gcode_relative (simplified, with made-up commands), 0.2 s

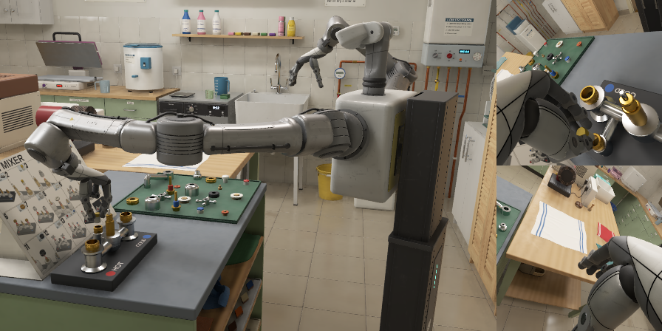R 445 -400 1238, 0 0 -100, 100 0 0, 104, tips 9 -10 133, 25 112 135, 7 113 135, -11 113 131. L 600 548 977, 1 -1 -100, 18 98 -1, 8, tips 16 -37 135, 26 -60 135, 7 -62 136, -11 -46 60. Base. Camera -352 1360 1464, 49 -82 -28, -85 -52 2

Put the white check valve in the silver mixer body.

T1 G91 G1 X0.2 Y-0.3 Z-0.2
T2 G91 G1 X0.4 Y0.1 Z-6.0 A0.0 B0.0 C0.0 S0.0
